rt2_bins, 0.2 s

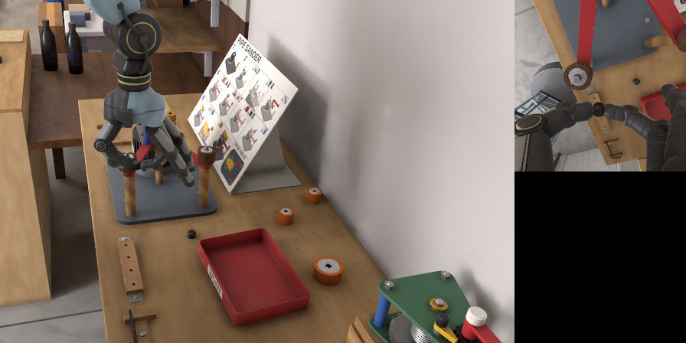R 481 -156 1001, 0 0 -100, 50 -87 0, 13, tips 0 -22 158, 30 99 174, 0 15 160, -30 107 171. Camera -220 -833 1572, 75 43 -51, 53 -84 7

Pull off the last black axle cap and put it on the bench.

0 114 100 97 129 128 54 255 128 128 128 128 127 129 128 128 128 128 124 131
